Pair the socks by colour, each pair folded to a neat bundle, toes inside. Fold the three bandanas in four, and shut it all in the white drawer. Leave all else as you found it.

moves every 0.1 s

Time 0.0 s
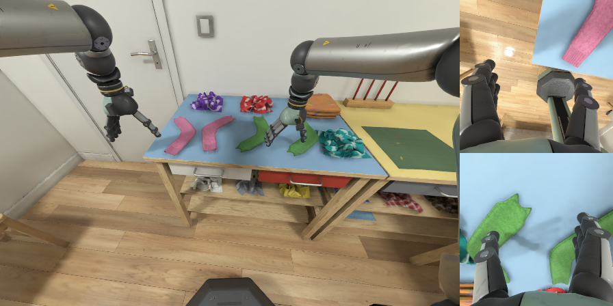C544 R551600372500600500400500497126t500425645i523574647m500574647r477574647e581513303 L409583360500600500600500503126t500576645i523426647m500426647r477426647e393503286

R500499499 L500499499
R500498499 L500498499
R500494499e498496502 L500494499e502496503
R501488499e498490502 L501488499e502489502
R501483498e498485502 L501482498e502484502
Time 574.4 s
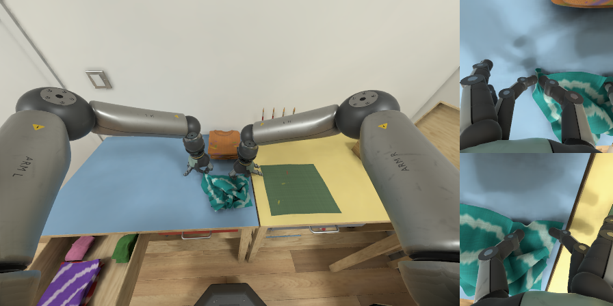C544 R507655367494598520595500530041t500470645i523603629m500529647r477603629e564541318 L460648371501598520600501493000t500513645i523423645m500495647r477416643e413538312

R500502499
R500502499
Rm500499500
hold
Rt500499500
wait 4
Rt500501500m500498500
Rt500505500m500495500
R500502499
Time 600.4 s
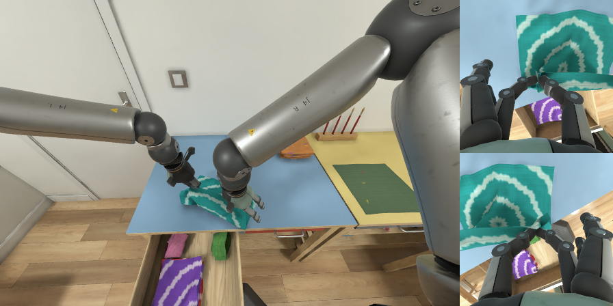C544 R502627316509598520591500459000t500489646i523578645m500506648r477578645e550507305 L455627337509598520591500459000t500513645i523423645m500495647r477413642e388522296

R510507519498500501500 L510506518
R509508518498500501500 L510508519499500500500
R508509518499500501500 L509508519498500501500
R508510518499500501500 L508509519498500501500
R509510517499500501500 L508510518
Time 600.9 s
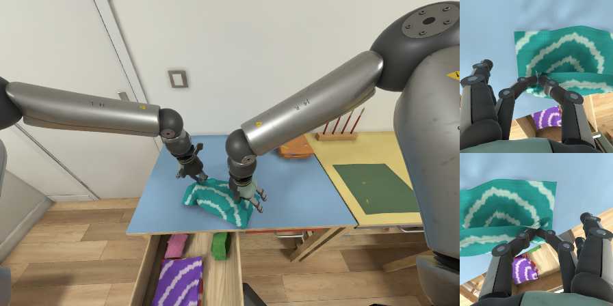C544 R506632326507598516591500459000t500489646i523578645m500506648r477578645e557512308 L460632348507598516591500459000t500513645i523423645m500495647r477413642e397525302

R508510516499500501500e506508504 L508511517499500500500
R508511515499500501500 L508511515499500501500
R507512515499500501500 L508512515499500501500
R507513515499500500500e508518508 L508513514
R507514514499500500500e510522509 L507513513499500500500
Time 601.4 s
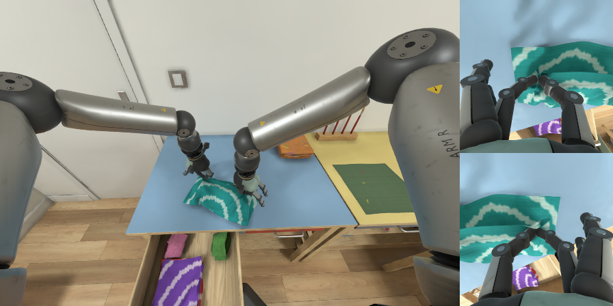C544 R510639335506599513591500459000t500489646i523578645m500506648r477578645e560518311 L464639357507599514591500459000t500513645i523423645m500495647r477413642e405530308

R506512510499500501500e508518507 L505511511
R504508506 L504508507500500501500
R502503503 L502504502
hold
hold
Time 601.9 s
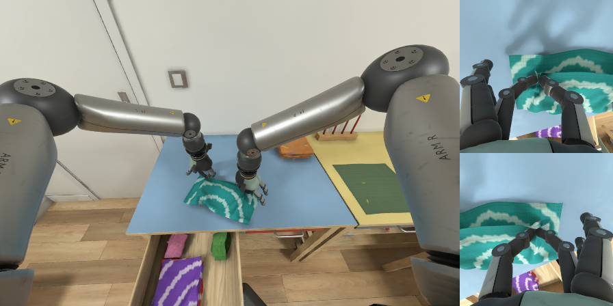C544 R512643338505599513591500459000t500489646i523578645m500506648r477578645e563523313 L465643360506599513591500459000t500513645i523423645m500495647r477413642e410534310

hold
hold
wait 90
R498499501 L497499501
R495500503499500500500 L494500503499500500500
R492500506 L492501505
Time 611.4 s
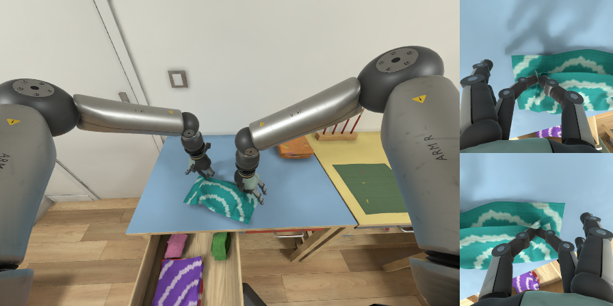C544 R510643339505599512591500459000t500489646i523578645m500506648r477578645e561523313 L463643361506599512591500459000t500513645i523423645m500495647r477413642e409534310

R491500508499500501500 L491502506499500500500
R493500507498500501500 L493503506498500501500
R495501506 L496503505498500501500
R498501505 L498504504
R500501503 L500505503
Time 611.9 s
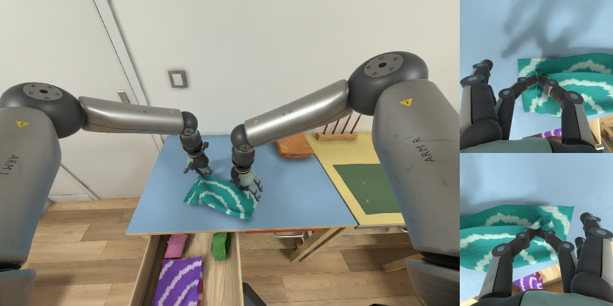C544 R507644343505599510591500459000t500489646i523578645m500506648r477578645e559525314 L460645364505599510591500459000t500513645i523423645m500495647r477413642e410535311

R503502501 L503506502
R506503501 L505506502
R508503501 L508507502
R508503501499500500500e509509502 L509507501
R508504500e511512503 L509507501
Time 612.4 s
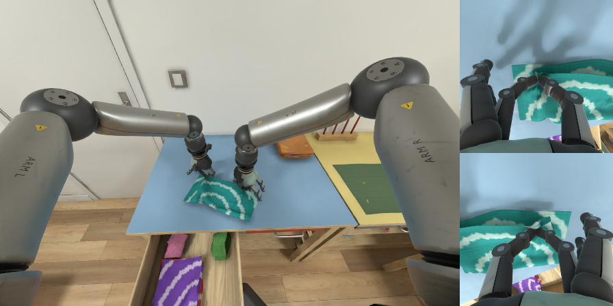C544 R510645344505599509591500459000t500489646i523578645m500506648r477578645e561527314 L464649365505599510591500459000t500513645i523423645m500495647r477413642e414538312

R508505500e511510502 L509507501500500500500
R508505501 L509507501
R508506501 L509507500
R506506500 L507505500500500500500
R503507500 L504503500
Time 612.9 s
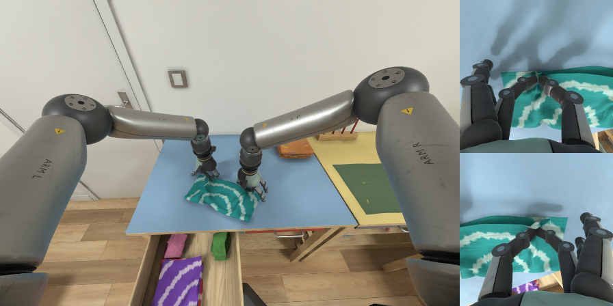C544 R514649345505599509591500459000t500489646i523578645m500506648r477578645e565531315 L468653366505599509591500459000t500513645i523423645m500495647r477413642e419542314

R502508501
R501509501e504513503
R500507501e505514503
R500505500e502514503
R500502500e500508502
